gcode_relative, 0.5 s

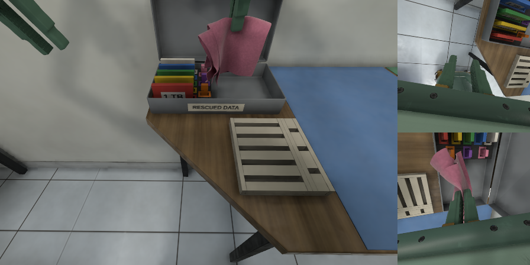R 661 -68 202, 29 0 -96, 93 24 28, 4. L 600 245 188, 17 -26 -95, -5 -96 26, 26. Base. Head 0 49. Camera 308 0 294, 66 0 -75, 0 -100 0

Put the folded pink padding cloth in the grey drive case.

T1 G91 G1 X34.5 Y-26.6 Z0.5 A1.9 B-2.3 C-6.5 S0.0
